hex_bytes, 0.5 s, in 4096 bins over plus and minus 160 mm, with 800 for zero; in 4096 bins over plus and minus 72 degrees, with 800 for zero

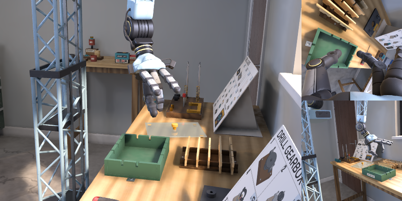R 26 328 1122, 24 84 -49, 23 -54 -81, 45, tips 0 -43 176, 30 125 157, 0 25 178, -30 125 157. Camera 516, 1 26 96, 100 -2 0

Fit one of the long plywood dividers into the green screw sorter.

D078B4AEF96D8624E8E688008D88018008008008007CE802800800800
